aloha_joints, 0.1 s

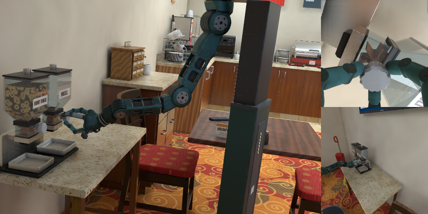R joints -46 17 67 -33 -41 47, 571 347 170, 96 29 1, 0 -5 100, 34, tips 0 -24 151, 22 13 151, -23 13 151. Torso joints 722. Base. Camera -478 1449 585, 46 -86 -22, -87 -49 8
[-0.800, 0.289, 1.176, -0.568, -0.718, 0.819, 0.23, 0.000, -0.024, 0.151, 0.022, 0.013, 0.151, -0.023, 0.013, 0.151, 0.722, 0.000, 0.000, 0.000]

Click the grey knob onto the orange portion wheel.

[-0.799, 0.287, 1.178, -0.567, -0.718, 0.817, 0.15, 0.000, -0.025, 0.151, 0.022, 0.013, 0.152, -0.023, 0.013, 0.152, 0.722, 0.000, 0.000, 0.000]
